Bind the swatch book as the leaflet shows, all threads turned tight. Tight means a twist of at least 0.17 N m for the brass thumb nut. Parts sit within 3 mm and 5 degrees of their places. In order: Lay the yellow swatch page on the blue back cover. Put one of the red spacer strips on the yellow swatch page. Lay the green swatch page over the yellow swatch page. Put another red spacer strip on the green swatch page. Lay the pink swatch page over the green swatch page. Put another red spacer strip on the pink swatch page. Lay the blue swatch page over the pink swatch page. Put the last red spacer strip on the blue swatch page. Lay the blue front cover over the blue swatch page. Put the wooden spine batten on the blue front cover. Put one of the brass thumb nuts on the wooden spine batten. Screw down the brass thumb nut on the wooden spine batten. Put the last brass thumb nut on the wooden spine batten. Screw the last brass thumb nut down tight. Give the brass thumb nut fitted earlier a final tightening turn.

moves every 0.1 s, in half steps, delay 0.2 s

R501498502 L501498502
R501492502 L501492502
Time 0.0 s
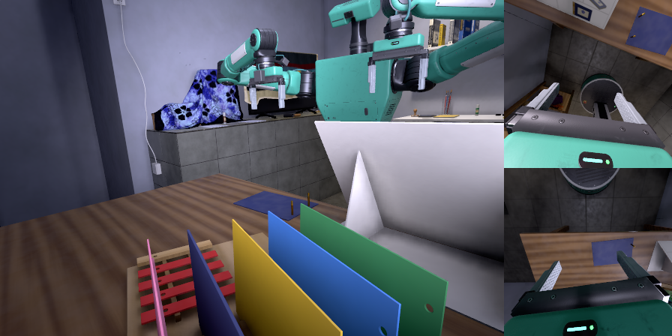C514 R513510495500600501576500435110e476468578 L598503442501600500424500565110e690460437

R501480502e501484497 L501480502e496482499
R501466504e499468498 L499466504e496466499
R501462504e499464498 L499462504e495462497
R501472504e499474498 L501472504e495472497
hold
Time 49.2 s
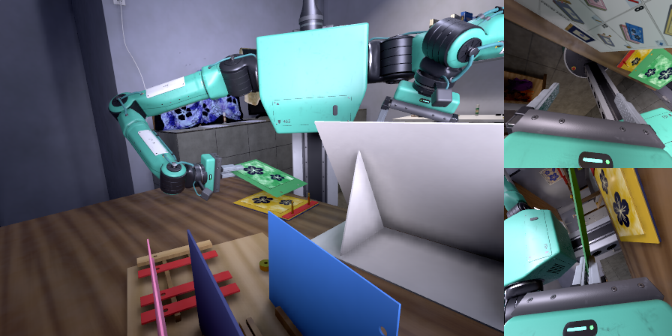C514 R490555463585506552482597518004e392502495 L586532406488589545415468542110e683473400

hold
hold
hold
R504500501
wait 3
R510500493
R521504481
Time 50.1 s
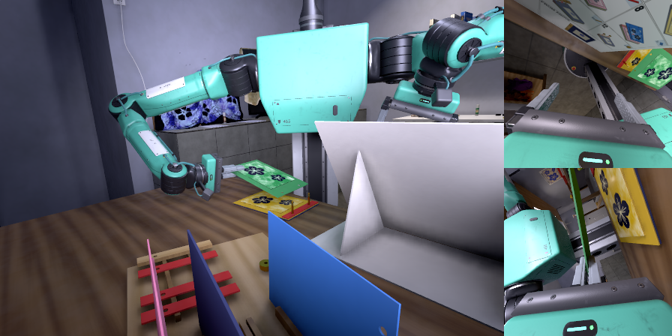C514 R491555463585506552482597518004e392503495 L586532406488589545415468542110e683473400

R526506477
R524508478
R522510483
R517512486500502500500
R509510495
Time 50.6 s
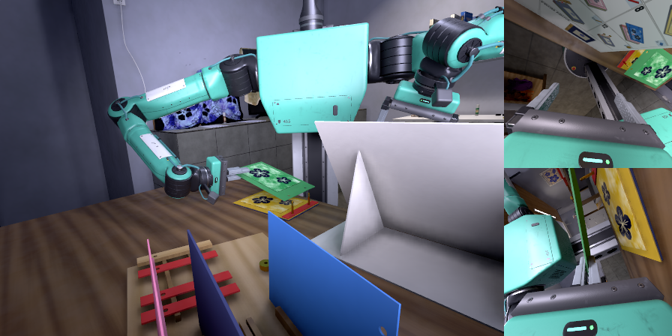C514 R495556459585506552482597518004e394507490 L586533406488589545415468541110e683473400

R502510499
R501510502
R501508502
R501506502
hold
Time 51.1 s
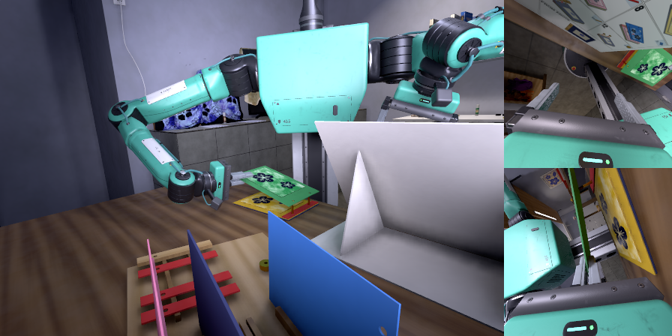C514 R497560457586506551483597518004e395510487 L586532406488589545415468542110e683473400

hold
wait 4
R502490499
R501482502
R499484503
R497494503
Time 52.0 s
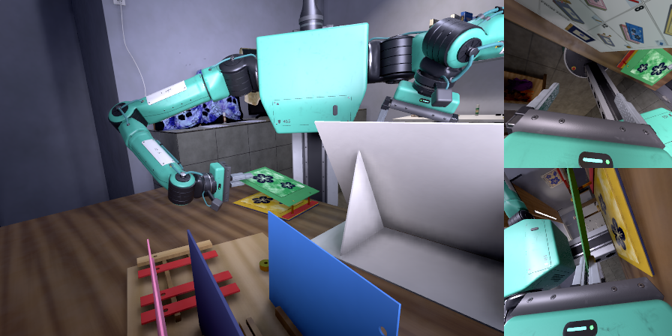C514 R497559457586506551482597519004e395509487 L586533406488589545415468541110e683473400

R499504503
R501510502
R501510502
R501508502
hold
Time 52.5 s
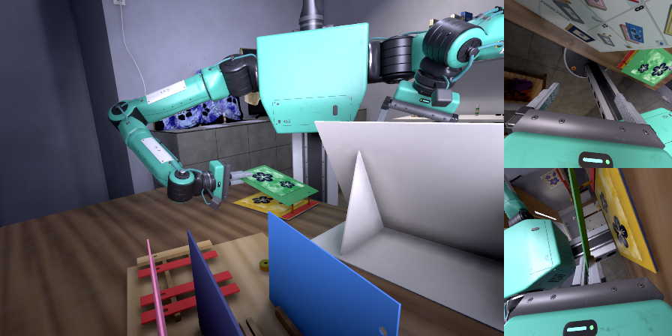C514 R497559457586506551482597519004e395509487 L586532406488589545415468542110e683473400

R503502501
hold
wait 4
R501500502
R501504502
R503508501
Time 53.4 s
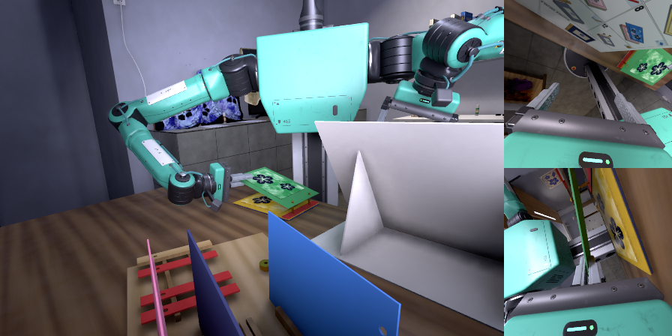C514 R497560457586506551482597519004e395510487 L586532406488589545415468542110e683473400

R502508499
R502506499503500503500
R504502499506500506500
R506500498507500508500
R506500498507500508500
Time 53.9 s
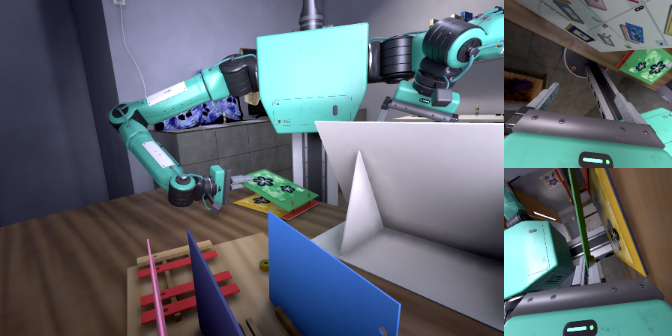C514 R497562457586507551481596520004e396511486 L586532406488589545415468542110e683473400

hold
R500498500
hold
hold
R501498502500500500540
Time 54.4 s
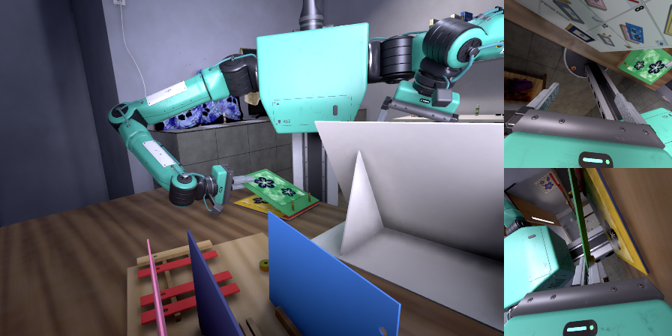C514 R498562456585509552476594524004e396511485 L586532406488589545415468542110e683473400

R501498502500500500540
R501498502500500500540
R501500502500500500540
R501500502500500500540
R501498502500500500540
R501498502500500500540
R501498502500500500540
R501500502500500500520
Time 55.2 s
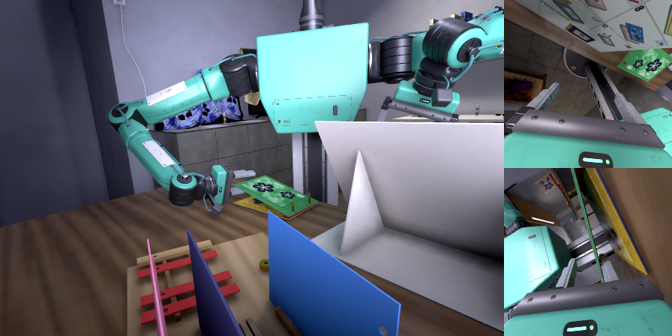C514 R498562456585509552476594524063e396510485 L586532406488589545415468542110e683473400

hold
R499498503
R482498510
R461498517
R450500522e490472526
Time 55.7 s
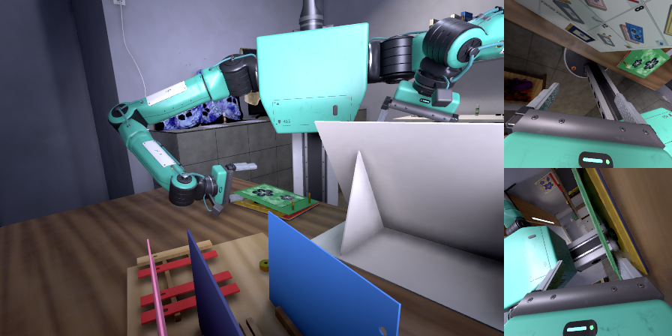C514 R497562456585508552476594524094e395510486 L586533406488589545415468541110e683473400

R450496522
R462474518
R473450513501500502460
R483434499501502508460
R489432485501506516460
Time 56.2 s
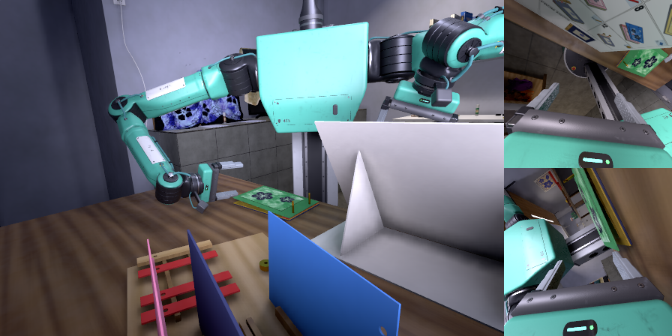C514 R486559461585509551476594524094e392501495 L586533406488589545415468542110e683472400

R487456473502512525465
R480486464501516531500
R477504461502518533500
R477506459502518533500
R477506459503518535500
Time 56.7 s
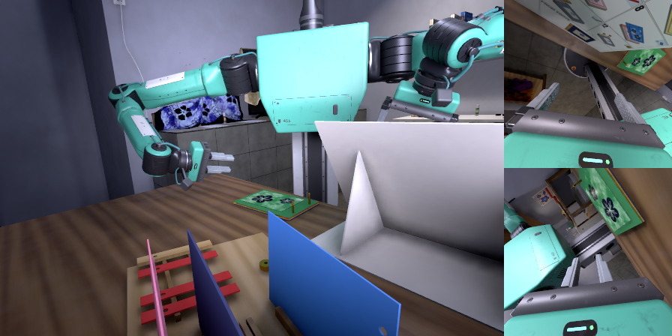C514 R482548456586523545462588528031e391493501 L586533406488589545415468542110e683472400

R476506457503518535500
R476506457501520535500
R475508455500520534500
R477506453500518534500
R478506450500520534500
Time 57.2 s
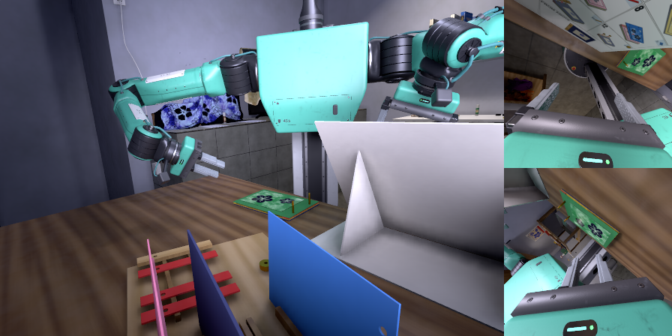C514 R474551443580552530440570539031e390489503 L586532406488589545415468542110e683472400

R479506448500520534500
R479506446500520534500
R479506442500522534500
R483506438500522532500e501496456
R485508433500522532500
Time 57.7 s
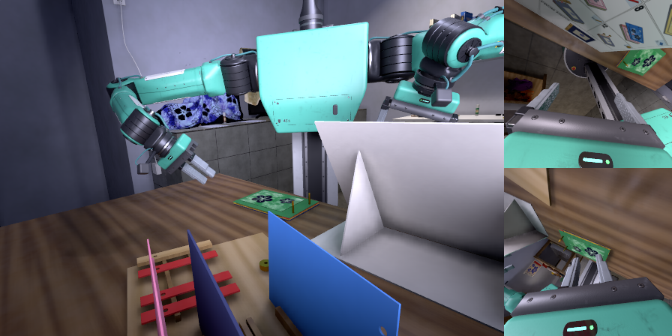C514 R469553430567572518430551550031e390488499 L586532406488589545415468542110e683472400

R485506431500522532500
R485506427500524532500
R488506424499526530500
R492508421499526530500
R492508416501526529500
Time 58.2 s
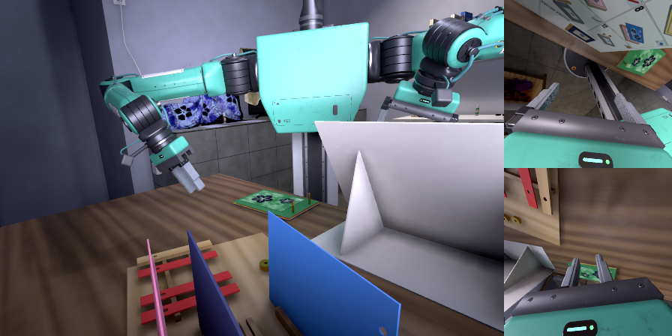C514 R463555410543590506431529566031e392489482 L586532406488589545415468542110e683472400

R493508412501526529500e525494408
R495508411501526529500
R498506408501528529500
R501508410502528527500
R501518416502524525500
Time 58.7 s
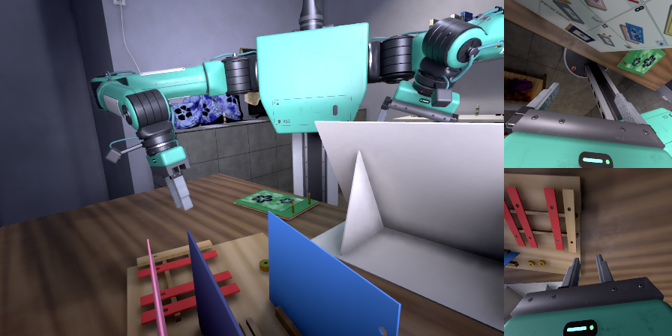C514 R461557389521598500442512580031e397488463 L586533406488589545415468542110e683473400

R500530429502520520500
R501538456502514512500
R499538484500506506500
R497528499
R501514502
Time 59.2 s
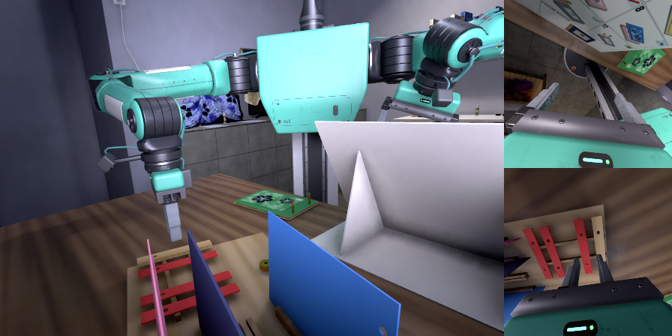C514 R461564368501600501458500591031e408490442 L586533406488589545415468542110e683473400

R501506502
hold
hold
hold
hold
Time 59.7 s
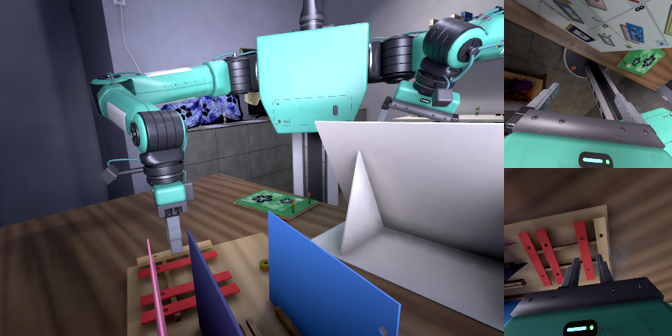C514 R461568368500600500458500591031e409492442 L586533406488589545415468541110e683473400

R504512499
R507526496
R508532498
R506528498
R503524501
R501520502
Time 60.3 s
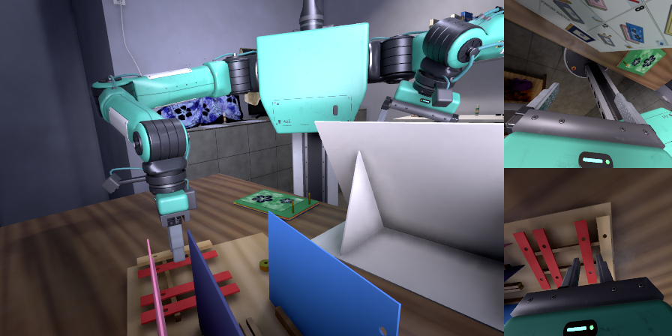C514 R462574367500600500458500591031e411495440 L586533406488589545415468541110e683473400

R501510502
hold
hold
R501498502500500500469
hold
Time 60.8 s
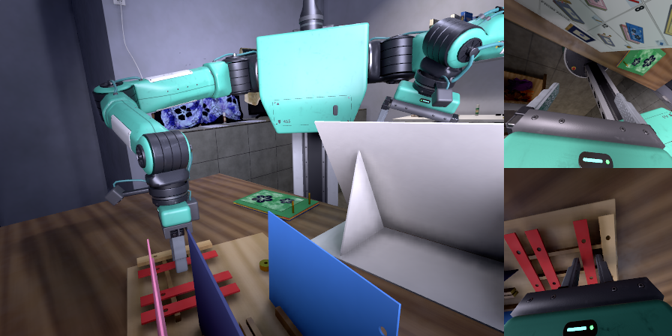C514 R463577367500600500458500591031e411497440 L586533406488589545415468542110e683473400

hold
hold
R499486503
R499460503e499478496
R506438511499500498500
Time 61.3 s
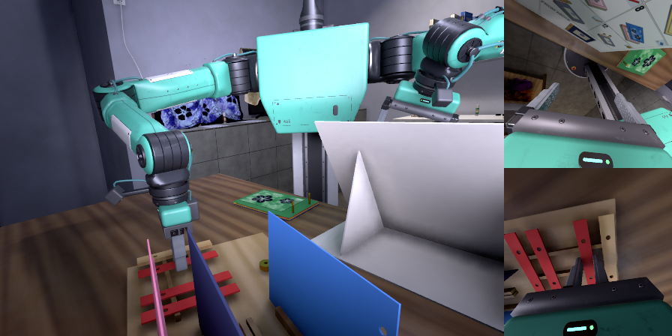C514 R463576367500600500458500591021e411496440 L586533406488589545415468541110e683473400

R517428526498496494500
R531444551497492490500
R546470573494486487500
R557496587493484485500
R563504591493484485500
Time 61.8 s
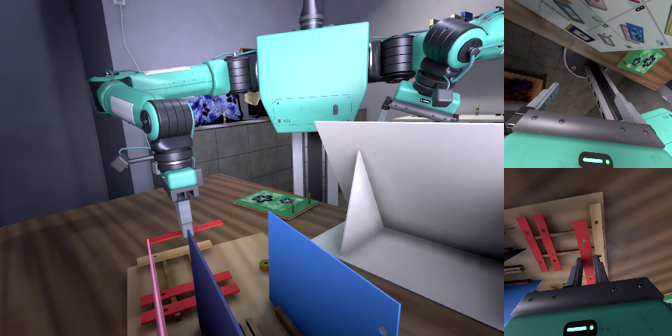C514 R469563376506600497453505588021e405490446 L586533406488588545415468541110e683472400

R566506590494484487500e484510530
R571506586494484489500e491508518
R576504581497486490500e497512505
R579502578498486494500e510516486
R583500570497488499500e521518468
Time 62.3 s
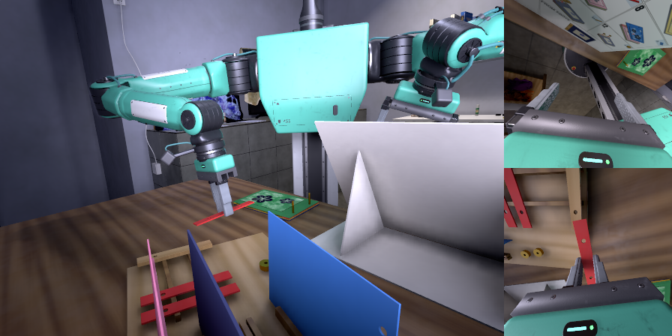C514 R487564399518598494442516580021e402493454 L586532406488589545415468541110e683473400

R588500565499488503500e534524449
R592500559499490504500e551522429
R597498553501490508500
R597496547504492511500
R600496544504492513500
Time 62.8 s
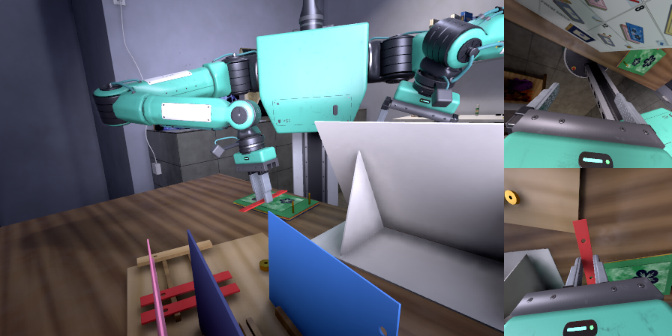C514 R511564416515599494434515574021e413499438 L586533406488589545415468542110e683473400

R598496538505494515500e620518401
R598494536505494515500e628512409
R578502528504496513500e609510434
R550514520503496510500
R525518511
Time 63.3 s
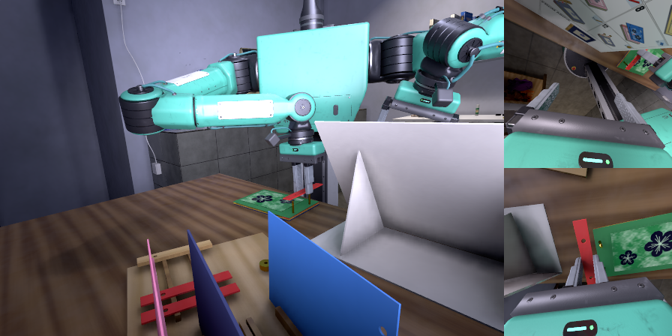C514 R536564425502600499429502570021e443503414 L587533406488589545415468542110e683472400

R510512505
R503506503500500500500
hold
hold
hold
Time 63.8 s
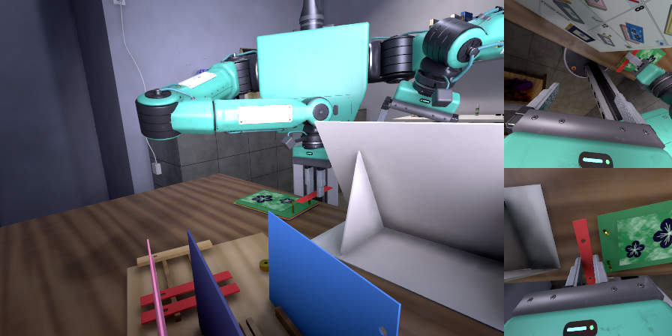C514 R540567426499600500428500569021e449506412 L586533406488589545415468542110e683472400

hold
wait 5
R484502516
R471504528
R465506536
R467506536
